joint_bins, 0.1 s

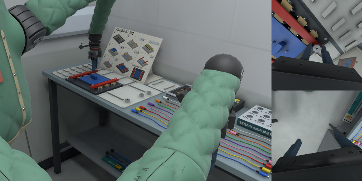R joints 82 30 -79 106 -95 98 -105, 721 -6 1073, 0 0 -100, 0 100 0, 110. L joints 137 61 104 83 -130 -43 -122, 74 1053 874, 0 0 -100, -2 100 0, 33. Torso joints 724. Base. Camera 637 -671 1500, -15 91 -39, 98 19 5

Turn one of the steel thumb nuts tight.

128 128 128 128 128 128 128 255 118 127 131 128 137 124 166 77 128 128 128 128
